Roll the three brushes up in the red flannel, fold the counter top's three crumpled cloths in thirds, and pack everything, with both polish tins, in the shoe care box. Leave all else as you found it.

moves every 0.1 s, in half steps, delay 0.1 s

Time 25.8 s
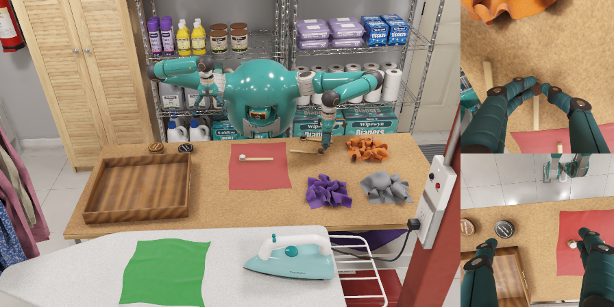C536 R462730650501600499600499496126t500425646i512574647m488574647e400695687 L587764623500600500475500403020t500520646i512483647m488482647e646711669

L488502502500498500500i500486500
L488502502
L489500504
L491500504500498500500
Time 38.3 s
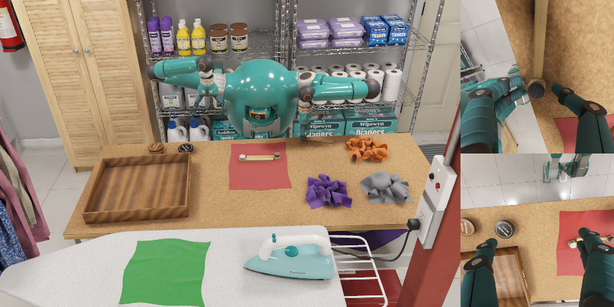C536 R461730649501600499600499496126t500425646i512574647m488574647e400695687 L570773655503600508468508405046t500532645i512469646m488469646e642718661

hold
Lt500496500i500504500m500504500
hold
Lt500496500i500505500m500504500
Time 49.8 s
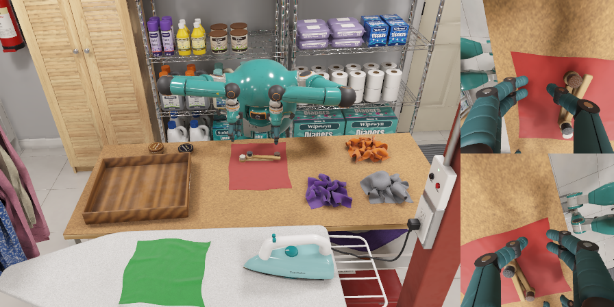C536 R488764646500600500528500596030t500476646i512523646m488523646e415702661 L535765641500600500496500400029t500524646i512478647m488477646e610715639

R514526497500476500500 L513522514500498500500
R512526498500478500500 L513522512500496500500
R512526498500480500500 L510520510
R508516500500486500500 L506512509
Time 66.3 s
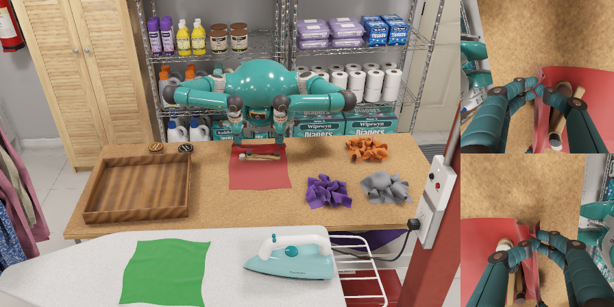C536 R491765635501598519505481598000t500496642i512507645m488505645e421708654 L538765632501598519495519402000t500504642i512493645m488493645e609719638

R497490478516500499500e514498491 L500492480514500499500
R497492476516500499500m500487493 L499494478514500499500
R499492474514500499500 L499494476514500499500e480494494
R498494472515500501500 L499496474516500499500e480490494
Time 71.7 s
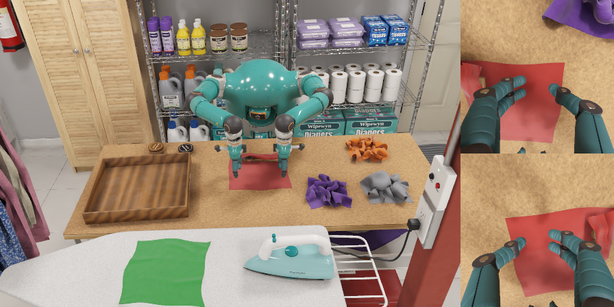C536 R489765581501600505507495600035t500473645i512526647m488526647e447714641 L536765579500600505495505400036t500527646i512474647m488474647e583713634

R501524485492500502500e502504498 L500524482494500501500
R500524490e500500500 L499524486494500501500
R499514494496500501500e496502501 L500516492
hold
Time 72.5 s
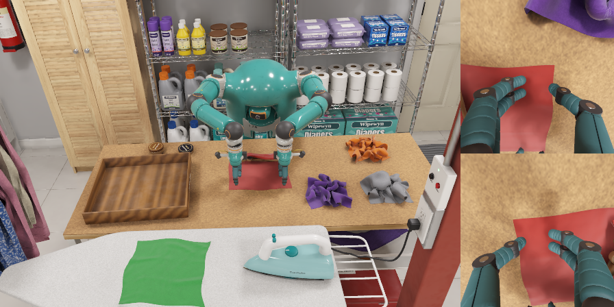C536 R489770578500600500507500600035t500473645i512526647m488526647e447715641 L536770575500600500495500400036t500527646i512474647m488474647e582715633

R500506500 L498506502
R500512498 L499512504
R500516498 L501516504
R500516498 L501514504
R500516498 L499514504
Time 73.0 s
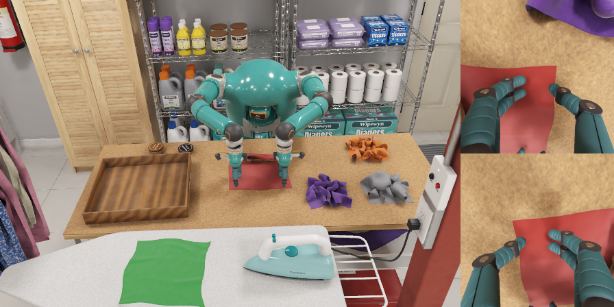C536 R488773578500600500507500600035t500473645i512526647m488526647e447716640 L536772576500600500495500400036t500527646i512474647m488474647e584716633

R500514498 L499514504
R500508500
R500508500
Rt500499500 L500506500500500500500
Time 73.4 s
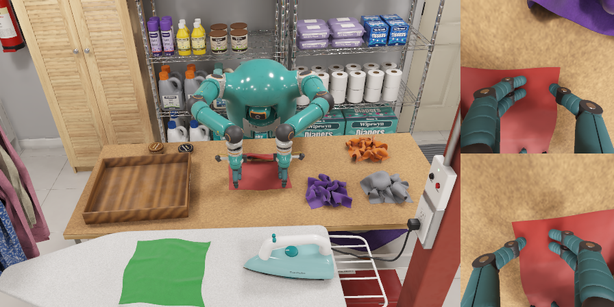C536 R488774577500600499507501600035t500474645i512526646m488526646e447717640 L535774577500600500495500400036t500528646i512475647m488474646e584717633

Lt500499500i500499500
hold
Rt500499501 Li500498500
Rt500501501i500498500m500498500 Lt500497500i500501501m500501501
Rt500504499i500496499m500497499 Lt500495499i500503500m500503500
Rt500509497i500492498m500492498 Lt500490498i500507499m500507499
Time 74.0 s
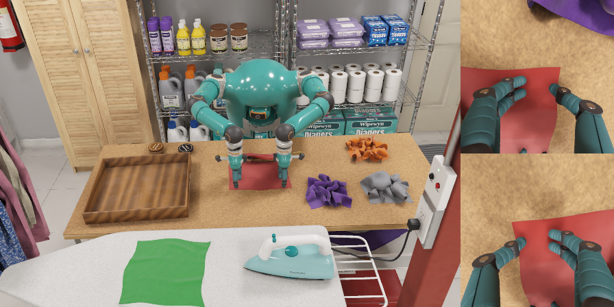C536 R488774577500600499507501600033t500475645i512524646m488525646e447717640 L535774577500600500495500400033t500525645i512476647m488475647e585717633

R500508500502500500500t500512497i500491498m500490498 Lt500487496i500509497m500509497
Rt500510498m500493499 Lt500492498i500508498m500508498
Rt500510497i500492498m500490498 Lt500494499i500507499m500507499
Rt500506499i500494499 Lt500498500i500503500
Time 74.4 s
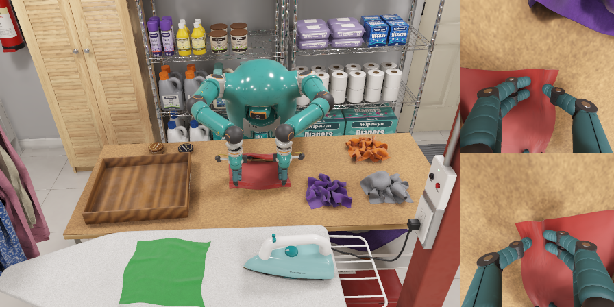C536 R489774578500600500507500600016t500485642i512516644m488519645e447717640 L535774577500600500495500400016t500516643i512483644m488481645e585717633

Ri500496500m500493499 Lt500498500i500503500m500505500
R500504498t500501501 Lt500498500
Rt500501501i500498501m500495500 Lt500497500i500503500m500506499
Lt500494498i500505499m500507498
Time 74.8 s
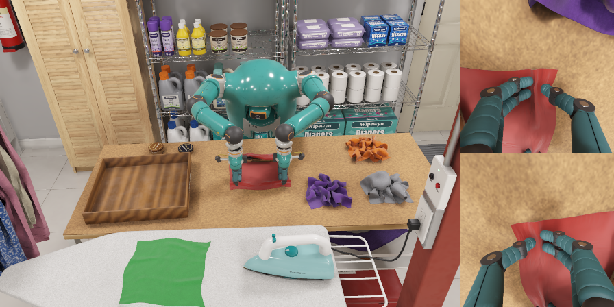C536 R489774578500600500507500600007t500489642i512512645m488515645e447717640 L535774577500600500495500400010t500513643i512487645m488484645e585717633

Rt500503500i500497500m500494500 Lt500493498i500506499m500509498
Rt500505498i500495498m500492498 Lt500491497i500508498m500509498
Rt500507498i500493498m500491498 Lt500491497i500508498m500509498
Rt500508497i500493498m500490497 Lt500492497i500508498m500508498
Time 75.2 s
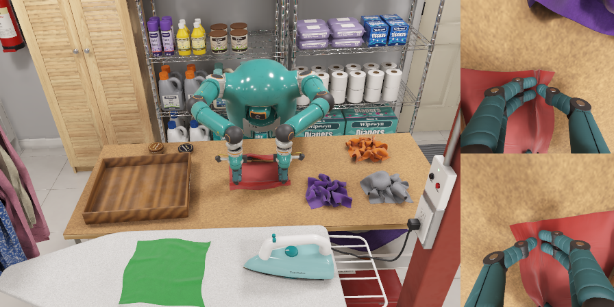C536 R489775578500600500507500600000t500493641i512508643m488511644e447717640 L535775577500600500495500400000t500505641i512493643m488492643e585717633

R500504498t500508497i500493498m500490497 L500502500t500493497i500507498m500507498
Rt500509496i500492497m500490497 Li500507498m500507498
Rt500508497i500493498 Lt500494498m500506498
Rt500510496i500491497m500490497 Lt500492497i500508497m500507497
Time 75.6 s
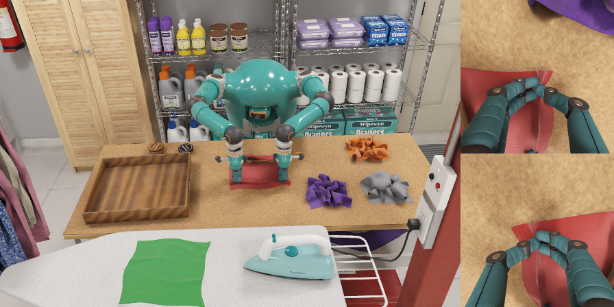C536 R489775578500600500507500600000t500496641i512506644m488507644e447717640 L535774577500600500495500400000t500505641i512494644m488495644e585717633

Rt500512494i500489496m500488496 Lt500488494i500511495m500510495
Rt500513493i500488495m500487495 Lt500487493i500512495m500511495
Rt500514492m500486494 Lt500487493
Ri500488494
Li500511495m500510496
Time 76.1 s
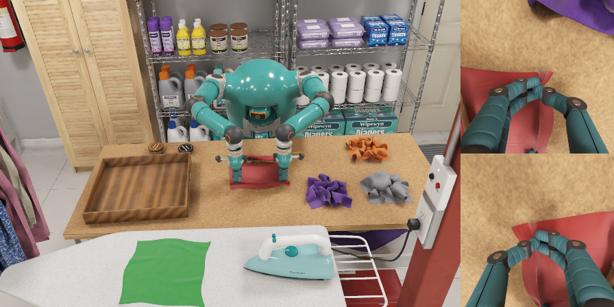C536 R489775578500600500507500600000t500496642i512505644m488506644e447717640 L535774577500600500495500400000t500501640i512496644m488498643e585717633

Ri500487494 Lt500489495
hold
Li500512495
Lt500489494m500510495
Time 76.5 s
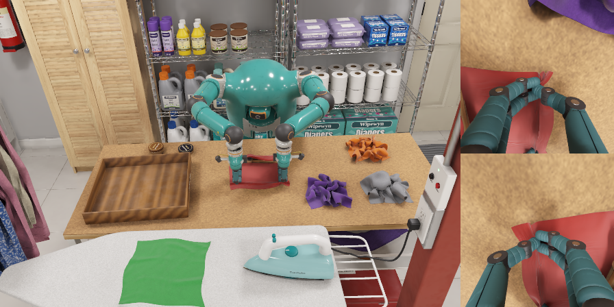C536 R489775578500600500507500600000t500496642i512505644m488506644e447717640 L535774577500600500495500400000t500500641i512497644m488498643e585717633

Lm500511495
R500498500 L502500500t500488493i500512494
R498490502498500500500 L502492502498500498500
R499482504t500515492 L501486504
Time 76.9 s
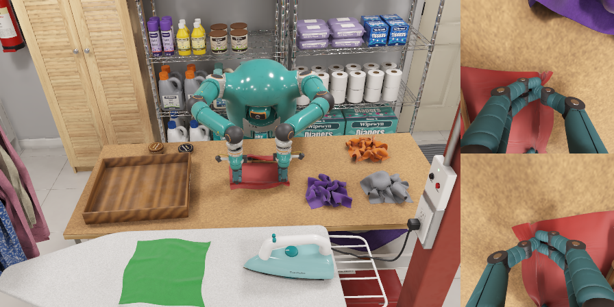C536 R489773578500600499507501600000t500496642i512505644m488505644e447717640 L535773577500600499495499400000t500500641i512499644m488498644e585716633

R499478506496500501500 L501480506498500500500t500488493m500511494
R500478508496500501500m500487494 L500478510496500501500
R500476512494500499500 L500478512494500501500i500511494
R499474515494500499500 L500476512494500501500
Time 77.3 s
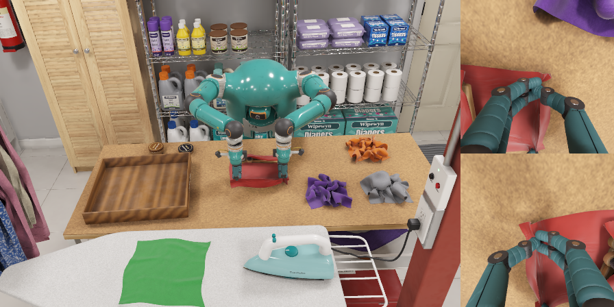C536 R489768580500600495507505600000t500496642i512505644m488505645e444714642 L535768579500600495495495400000t500500641i512499644m488498644e588713634

R499472516494500501500 L499474515494500499500m500512494
R500470520494500501500e481472514 L500472518494500499500
R501470522494500501500i500487494 L500474520496500501500
R499482515 L500482512498500500500
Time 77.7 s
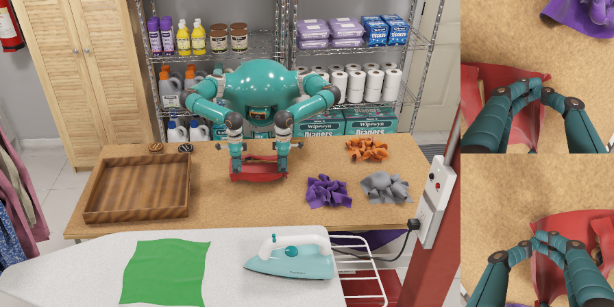C536 R489762584499600491506509599000t500496642i512505645m488505645e439708645 L535762583499600491495491401000t500500641i512499644m488498644e593709636

R501494504m500486494 L501494504t500487493
hold
Rt500516491
Ri500486493m500486493
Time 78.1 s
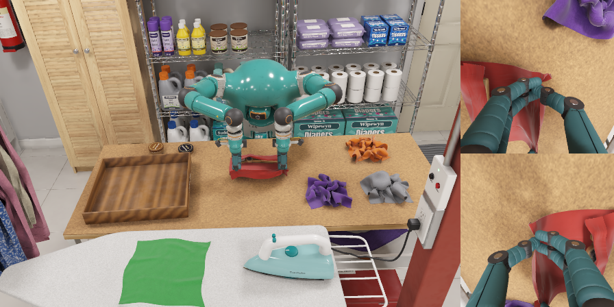C536 R489762584499600491506509599000t500496643i512505645m488505645e439708645 L535762583500600491495491401000t500500641i512499644m488498644e593708636

Li500512494
L500502500
Lt500487492
hold
R498498502 L500498502m500513494
R499484515498500500500 L500486512496500501500
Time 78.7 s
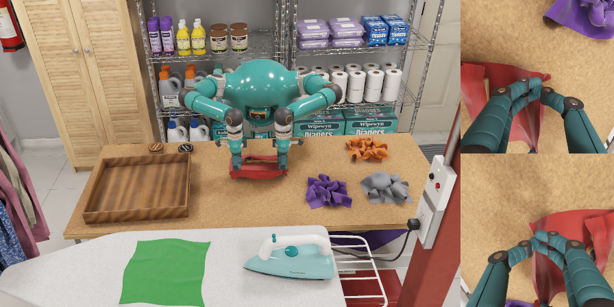C536 R489762584499600491506509599000t500496643i512505645m488505645e439708645 L535762583500600491495491401000t500500641i512499644m488498644e593708636

R502470528494500499500 L501472522494500499500
R503464536492500500500 L502466530492500500500i500512494
R501468536492498502500 L501470533492500502500
R501472536492498502500 L501476535492500502500t500486492
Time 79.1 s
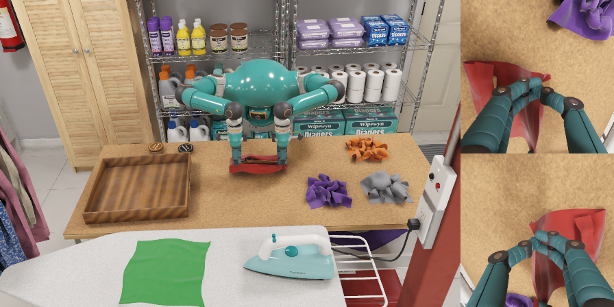C536 R489755591499599486506514599000t500496643i512505645m488505645e433704649 L535756589499599486495486401000t500500642i512499644m488498644e598704639

R502476538492498500500 L501480535494500499500e522476516
R502480540492500500500 L502484538494500499500
R501484543492500500500e478480521 L500486541492500500500i500513493m500513493
R503486544492500502500 L503488542492500502500
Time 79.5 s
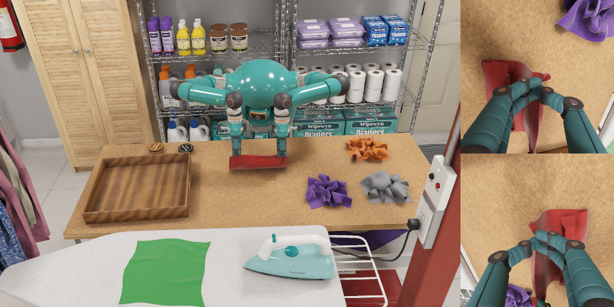C536 R490751599499598480505520598000t500496643i512505645m488505645e427700653 L536753596499598480495480402000t500500642i512499644m488498645e603699642

R504488546492500502500 L503490544492500502500
R502490547492500500500 L503494544492500500500
R502494547492500500500 L501496545492500500500
R502500547492500502500 L501500545492500500500
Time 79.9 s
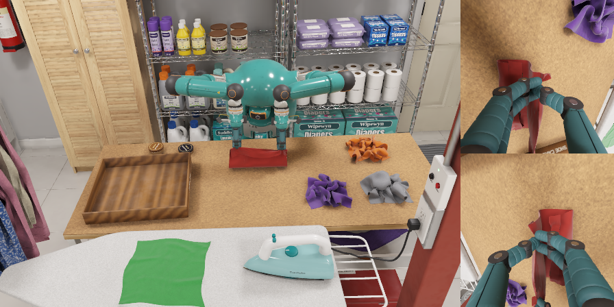C536 R490748609499596473505527596000t500496643i512504645m488505645e423698658 L536751606499596474495474404000t500500642i512499644m488498645e608697645

R504506546492500502500 L503504544492500502500
R504512548494500499500e485490517 L501512545494500501500
R502516549494500499500 L501516545494500499500
R501518545494500499500 L501518543494500499500
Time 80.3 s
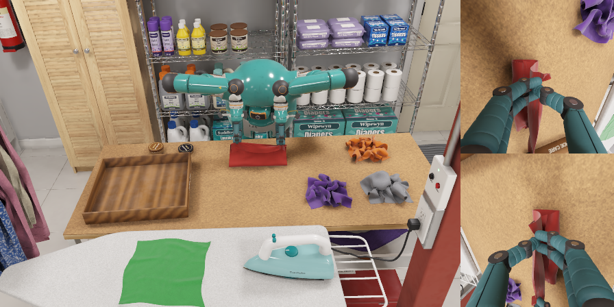C536 R491751621499594467505533594000t500496643i512504645m488505645e419696661 L537753617499594467495467406000t500500642i512499644m488498645e612696647

R502520540494500501500 L502518540492500502500e508492509
R503524536494500501500 L503520536494500501500
R503524532494500499500 L503522532494500499500
R502528530494500499500 L500526529494500499500
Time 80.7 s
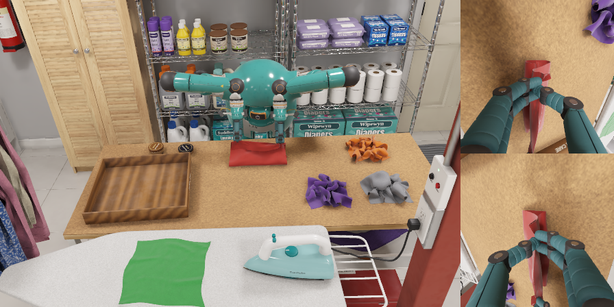C536 R491755629498593462505538592000t500496643i512504645m488505645e418696662 L537757625498592462495462408000t500500642i512499644m488498645e613695648

R502530528494500501500 L499528527496500501500
R501534526496500501500 L501532526496500501500
R503534522496500501500 L503530522494500501500
R500520512 L500520512
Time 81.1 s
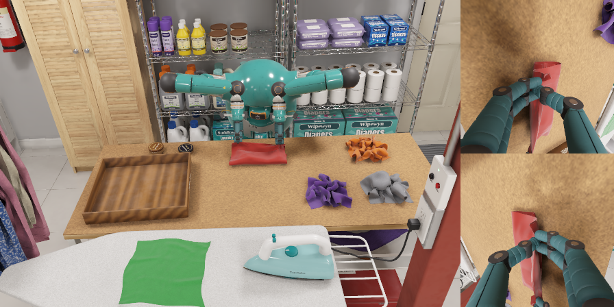C536 R492762634498591459505541591000t500496643i512504645m488505645e419698661 L537763629498591459495458409000t500500642i512499644m488499645e612696647

R501506504
hold
R500500500
hold
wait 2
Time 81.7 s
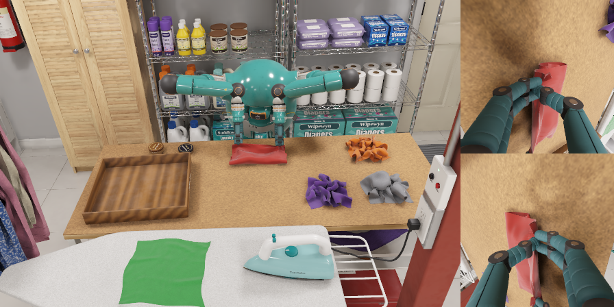C536 R492763635498591458505542591000t500496643i512504645m488505645e419698660 L537764630498591458496458409000t500500642i512499644m488499645e612697646

R500500500498500500500
R498488492500500500500 L500488492502500500500
R497466478506500499500 L499468478506500499500
R499454464510500500500 L499456465508500498500
R497456456510500500500e503486505 L497458458508500500500t500486491i500512494e502488508
